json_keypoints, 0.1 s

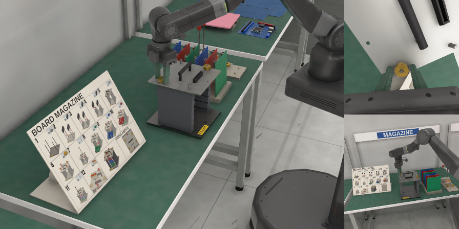R 446 556 1016, 0 1 -100, -99 15 0, 37. Base. Camera -606 1736 1906, 54 -63 -55, -76 -65 0
{"arm": {"points": [446.3, 555.6, 1135.5, 474.5, 552.2, 1015.5, 418.2, 560.5, 1015.6]}, "base": [0.0, 0.0, 0.000]}

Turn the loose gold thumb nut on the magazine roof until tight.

{"arm": {"points": [445.2, 556.2, 1135.4, 472.3, 566.2, 1015.5, 419.0, 546.2, 1015.3]}}
